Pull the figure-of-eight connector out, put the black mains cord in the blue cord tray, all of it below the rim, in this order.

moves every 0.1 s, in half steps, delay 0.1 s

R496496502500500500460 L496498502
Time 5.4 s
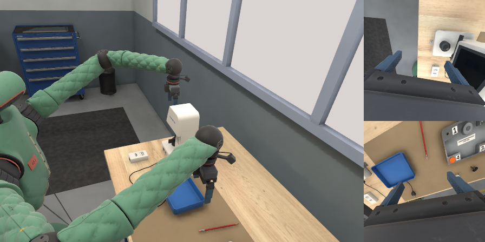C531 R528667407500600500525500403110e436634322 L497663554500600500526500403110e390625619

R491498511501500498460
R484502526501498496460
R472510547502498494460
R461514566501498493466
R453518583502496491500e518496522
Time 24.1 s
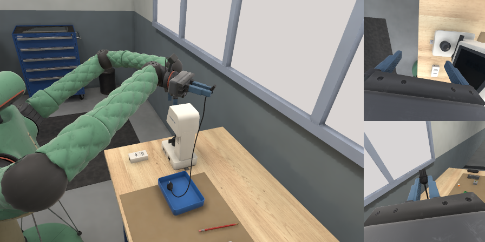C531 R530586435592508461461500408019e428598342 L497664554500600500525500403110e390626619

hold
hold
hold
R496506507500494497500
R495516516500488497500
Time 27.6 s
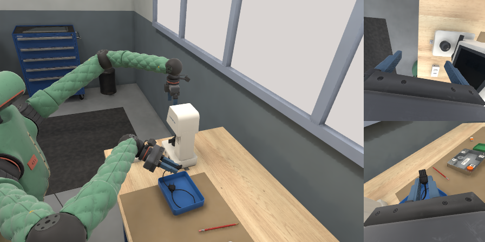C531 R507677439590538480478500402019e438628328 L497663554500600500525500403110e390626619

R516564500505510517500
R517564501503510518500
R519560502506512518500e530520532
R520558504506512518500
R525560505506514518500
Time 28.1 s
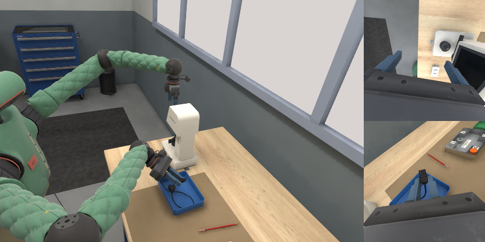C531 R512694439581552474469500405019e444633333 L497664554500600500525500403110e390626619

R529560503506514521500
R532558502509514520500
R533554501509514520500
R530550498509516520500
R527544499511518522500
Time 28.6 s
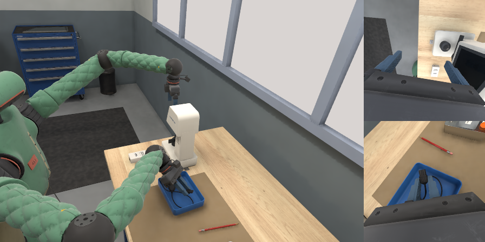C531 R521710440567567468457500410019e450640339 L497664554500600500525500403110e390626619

R524538499514518521500
R520530501512518520500e519520524
R514520499514520521500e516514521
R508514499515520520500
R503506500510512513500
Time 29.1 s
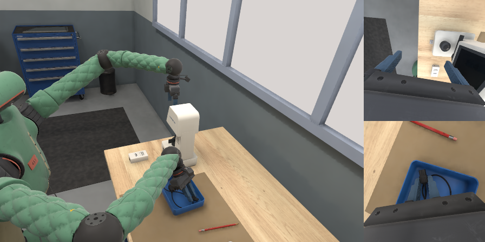C531 R527719439547582467442500418019e454644343 L497663554500600500525500403110e390626619

hold
R497494500500500500500
hold
hold
hold
R497486500500510500500
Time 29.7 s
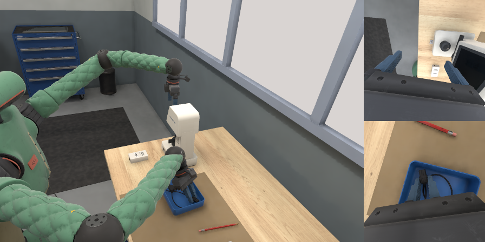C531 R527719439542585468440500420019e455645343 L497663554500600500525500403110e390625619

R496474499500518500500
R497456495500522500500
R497446487500524500500
R499442479500524500500
R500444474500524500500
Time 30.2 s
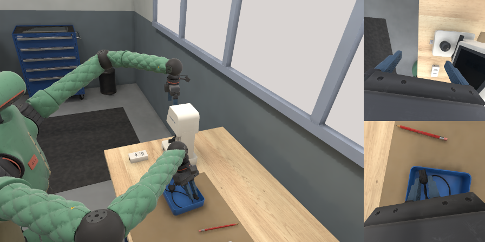C531 R527712438537585462429500430019e455643344 L497664554500600500525500403110e390625619

R503448471498522499500
R503454471498524499500
R496492486500524500500
R491528505500524500500
R488550518497522500500e529520544
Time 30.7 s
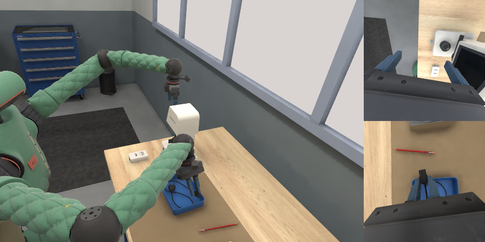C531 R527702432529585456415501447019e454640344 L497663554500600500526500403110e390625619

R487552523500522500500e529520547
R484546523500522500500
R482546522500522500500
R486538517500524500500
R490526512501522498500
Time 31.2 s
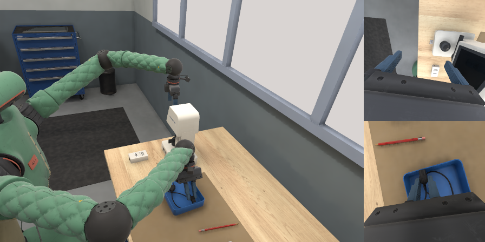C531 R524716437519585450407500464019e459644352 L497663554500600500525500403110e390626619

R494512508500514500500
hold
hold
hold
hold
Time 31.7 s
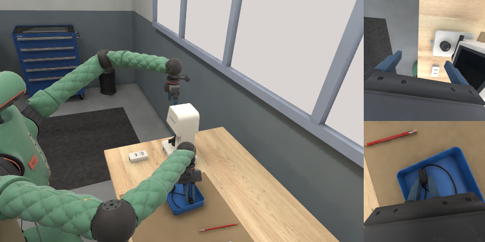C531 R523720438513585448403500474019e461646355 L497663554500600500525500403110e390626619

R498498499500500500519
hold
hold
R499496502
R497492503
R496478505
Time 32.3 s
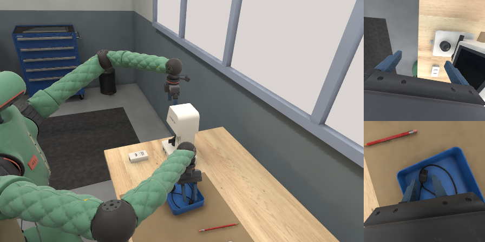C531 R523720438513585448403500474038e461646355 L497664554500600500525500403110e390626619

R494460508e501470521
R492434509e494444526
R490416510e492444522
R486404504e485438516
R485404496e479432514
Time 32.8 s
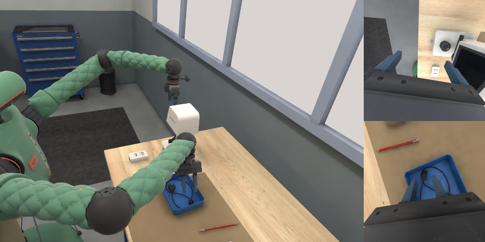C531 R522706440514585448403500474038e458636357 L497663554500600500525500403110e390625619

R486408491e480444509
R488418493e488466506
R491436495e495482506
R494458495e501492508
R495476496e504498511
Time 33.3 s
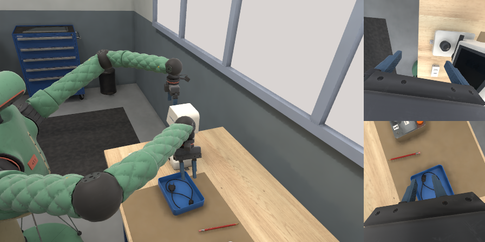C531 R519686439514585449403500474038e452623356 L497663554500600500525500403110e390625619

hold
hold
hold
hold
hold
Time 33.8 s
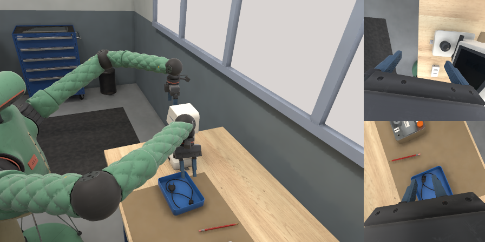C531 R519685438513585448403500474038e452621356 L497664554500600500525500403110e390625619

hold
hold
hold
hold
hold
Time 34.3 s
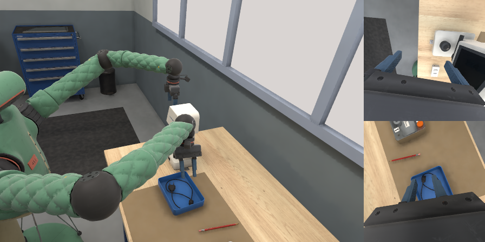C531 R519685438513585448403500474038e452621356 L497664554500600500525500403110e390625619

done
